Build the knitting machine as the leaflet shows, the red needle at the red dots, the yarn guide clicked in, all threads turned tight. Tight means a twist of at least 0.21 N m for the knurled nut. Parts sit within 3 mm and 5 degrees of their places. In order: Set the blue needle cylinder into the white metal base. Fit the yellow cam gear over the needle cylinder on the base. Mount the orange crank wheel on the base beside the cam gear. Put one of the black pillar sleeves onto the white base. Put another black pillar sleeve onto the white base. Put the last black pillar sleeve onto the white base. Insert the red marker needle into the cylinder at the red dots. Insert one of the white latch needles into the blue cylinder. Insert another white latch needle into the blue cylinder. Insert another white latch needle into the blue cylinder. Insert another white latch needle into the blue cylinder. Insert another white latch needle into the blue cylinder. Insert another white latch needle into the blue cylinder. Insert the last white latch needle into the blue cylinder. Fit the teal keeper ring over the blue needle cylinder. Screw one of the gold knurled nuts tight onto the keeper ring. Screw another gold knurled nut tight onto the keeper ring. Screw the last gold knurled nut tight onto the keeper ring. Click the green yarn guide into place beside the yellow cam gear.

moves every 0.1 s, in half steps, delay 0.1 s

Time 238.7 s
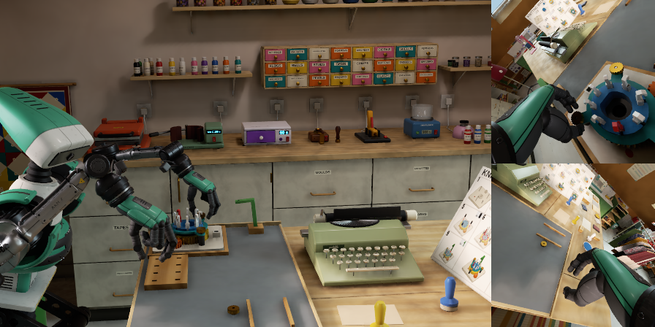C513 R447621567499600501599501490030t515524624i524569625m507569625r490540566l479539560e361622540 L463651729500600500404500529031t517478625i524432625m507433624r490457556l478458551e377618792

L516498505
L518500503t498486497
L518500501
L512500497
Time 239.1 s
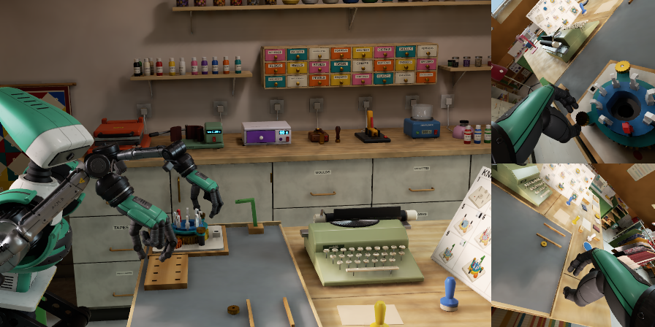C513 R447621567499600501599501490030t515524624i524569625m507569625r490540566l479539560e361622540 L465651731500600500404500529025t511472623i524432625m507433624r490457556l478458551e378618792

L510498492t504496499
L508498490t504500500
L508500492t503503501
L508500492t504505501
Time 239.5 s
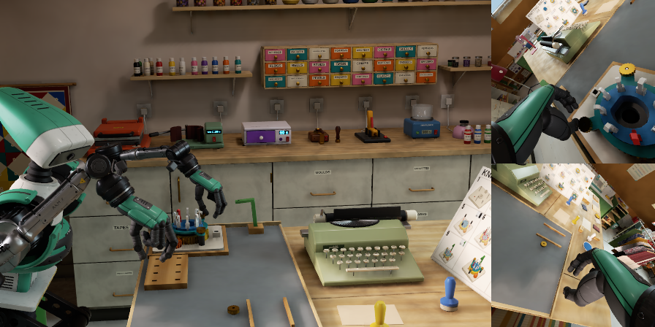C513 R447621567499600501599501490030t515524624i524569625m507569625r490540566l479539560e361622540 L468651730500600500404500529018t512465622i524432625m507433624r490457556l478458551e380618791

L507500488t504505502
L505500486t504505502
L501500484t506504501
L497502484t507503501
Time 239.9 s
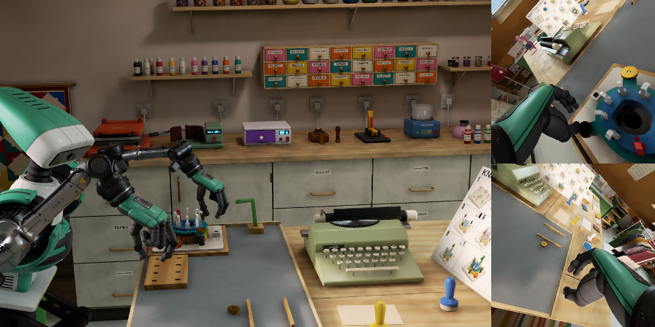C513 R447621567499600501599501490030t515524624i524569625m507569625r490540566l479539560e361622540 L470651729500600500404500529023t511471623i524432625m507433624r490457556l478458551e382617790

L495502482t509503501
L493502480t511503501
L491502478t513503501
L498498498500500500500t515504501
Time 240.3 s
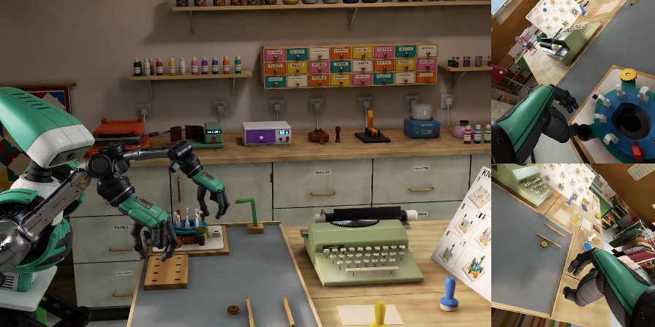C513 R447621568499600500599501490030t515524624i524569625m507569625r490540566l479539560e361622540 L470651727500600500404500529025t507472623i524432625m507433624r490457556l478458551e383617789

Lt517505502
L496498498t516505502
Lt514505501
Lt514505501
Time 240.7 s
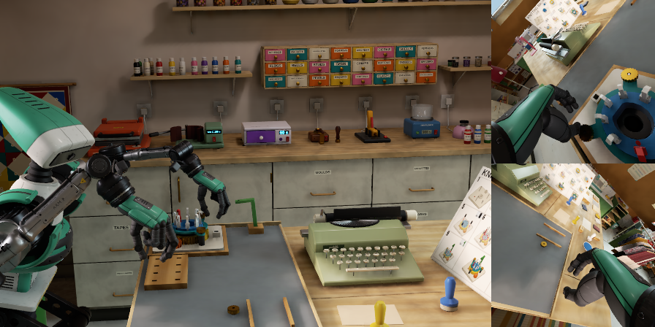C513 R447621567499600501599501490030t515524624i524569625m507569625r490540566l479539560e361622540 L471650728500600500404500530025t512472623i524432625m507433624r490457556l478458551e383618789

Lt514506501
L494498490t514510501i500497500m500497500r500500501l500500501
L498494492t515511501r500502504l501502503
L500490492t515512501m500497501r500501503l501503504
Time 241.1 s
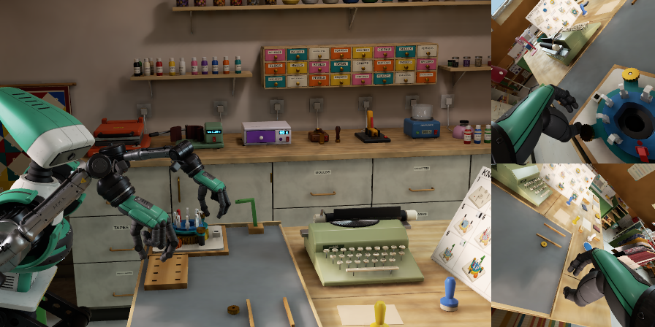C513 R447621568499600501599501490030t515524624i524569625m507569625r490540566l479539560e361622540 L471650728501600500404500529028t514474624i524430625m507431624r490457557l478458552e383618789

L498480490i500499500m500498501r500502506l501503504
L490474492500490500500t513511500l500501505
L470478495500456500500r500500504l500499503
L454492500500422500500t506509500r500500502l500499503
